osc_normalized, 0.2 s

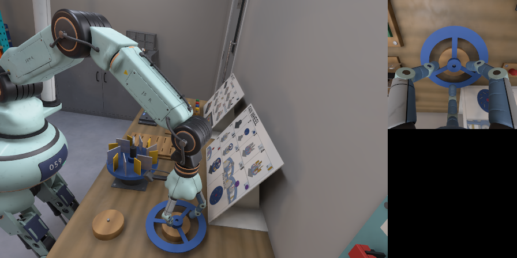R 583 -190 78, -1 -1 -100, 41 91 -1, 60, tips 0 -38 146, 33 19 146, -33 19 146. Base. Camera 607 -606 569, -4 88 -47, 98 12 14

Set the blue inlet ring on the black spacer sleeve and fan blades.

[0.002, 0.004, -0.017, -0.003, -0.003, -0.008, 0.15, 0.000, 0.000, 0.000, 0.000, 0.000, 0.000, 0.000, 0.000, 0.000, 0.000, 0.000, 0.000]
